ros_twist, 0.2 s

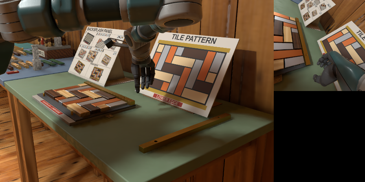R 501 -226 944, -2 0 -100, 94 33 -2, 34, tips 15 22 125, 21 71 126, 4 71 125, -13 71 122, -27 74 109. Base. Camera -379 -698 1232, 84 46 -29, 47 -88 -2

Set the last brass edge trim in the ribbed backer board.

twist: {linear: {x: -0.094, y: -0.214, z: -0.004}, angular: {x: 0.03, y: -0.04, z: 0.69}}
gripper: {position: 0.034}
thumb: {thumb_x: 0.000, thumb_y: 0.000, thumb_z: 0.000}
index: {index_x: 0.000, index_y: 0.000, index_z: 0.000}
middle: {middle_x: 0.000, middle_y: 0.000, middle_z: 0.000}
ring: {ring_x: 0.000, ring_y: 0.000, ring_z: 0.000}
little: {little_x: 0.000, little_y: 0.000, little_z: 0.000}
cmd_vel: {linear: {x: 0.000, y: 0.000}, angular: {z: 0.00}}
